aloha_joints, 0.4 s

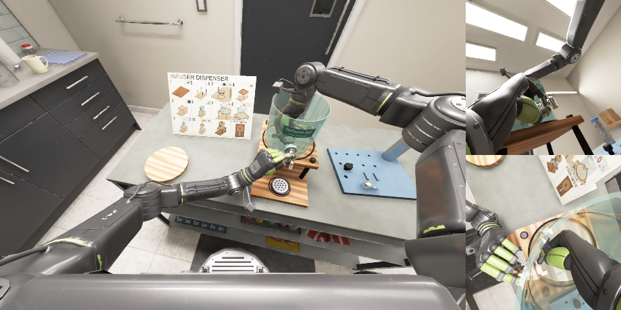R joints 94 35 -97 74 106 -88 17, 484 -191 184, -67 -12 -73, 65 37 -66, 0, tips 37 81 89, 20 39 118, 6 43 74, -10 40 66, -21 39 60. L joints 45 9 -90 73 47 55 1, 417 -193 175, 32 -95 0, 2 0 -100, 5, tips 15 -34 124, 15 -63 125, 7 -46 62, -10 -43 56, -22 -42 51. Torso joints 458. Base. Head 0 52. Camera 98 -1 601, 62 0 -78, 0 -100 0
[0.794, 0.163, -1.572, 1.276, 0.818, 0.967, 0.011, 0.06, 0.015, -0.034, 0.124, 0.015, -0.063, 0.125, 0.007, -0.046, 0.062, -0.010, -0.043, 0.056, -0.022, -0.042, 0.051, 1.640, 0.617, -1.698, 1.297, 1.843, -1.537, 0.295, 0.00, 0.037, 0.081, 0.089, 0.020, 0.039, 0.118, 0.006, 0.043, 0.074, -0.010, 0.040, 0.066, -0.021, 0.039, 0.060, 0.458, 0.000, 0.000, 0.000, 0.001, 0.899]

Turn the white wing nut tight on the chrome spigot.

[0.795, 0.162, -1.572, 1.277, 0.821, 0.960, 0.014, 0.00, 0.021, -0.069, 0.106, 0.026, -0.016, 0.094, 0.006, -0.046, 0.061, -0.011, -0.043, 0.055, -0.022, -0.042, 0.050, 1.625, 0.617, -1.701, 1.298, 1.836, -1.522, 0.293, 0.00, 0.036, 0.083, 0.087, 0.020, 0.048, 0.122, 0.006, 0.043, 0.075, -0.010, 0.040, 0.066, -0.021, 0.039, 0.060, 0.458, 0.000, 0.000, 0.000, 0.000, 0.898]
